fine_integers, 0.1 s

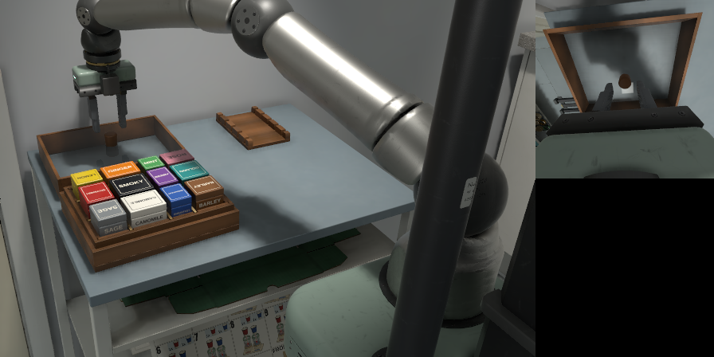R 695 281 95, 0 0 -100, 0 -100 0, 42. Base. Camera -416 553 620, 75 -44 -50, -48 -88 4
69503,28132,9503,31412,12,-5,4217,0,0,0

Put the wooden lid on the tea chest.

69501,28142,9485,31442,5,10,4217,0,-5,-2
